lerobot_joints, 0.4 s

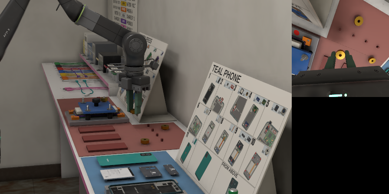R joints 6 45 73 0 62 -34, 615 -123 74, 0 0 -100, 47 -88 0, 27. Torso joints 354. Base. Camera 206 -1673 498, 27 93 -23, 96 -28 1
{"j1.pos": 6.0, "j2.pos": 45.0, "j3.pos": 72.9, "j4.pos": 0.1, "j5.pos": 61.9, "j6.pos": -33.9, "grip.pos": 24, "t1.pos": 354.1, "forward.pos": 0.0, "left.pos": 0.0, "turn_left.pos": 0.0}

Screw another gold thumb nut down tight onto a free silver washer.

{"j1.pos": 1.5, "j2.pos": 36.3, "j3.pos": 85.5, "j4.pos": -0.1, "j5.pos": 58.1, "j6.pos": -62.3, "grip.pos": 0, "t1.pos": 354.0, "forward.pos": 0.0, "left.pos": -0.1, "turn_left.pos": 0.0}
